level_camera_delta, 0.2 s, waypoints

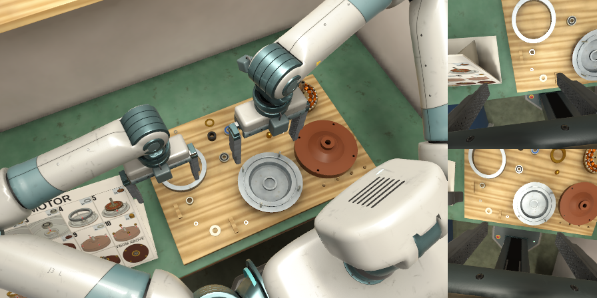R 71 779 405, 0 100 0, 91 0 41, 128. L -154 866 348, 0 100 0, 91 0 41, 128. Base. Camera 1128, -2 89 45, 100 3 0

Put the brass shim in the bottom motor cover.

R500500500500500500500 L510500504500500500500 B500507500
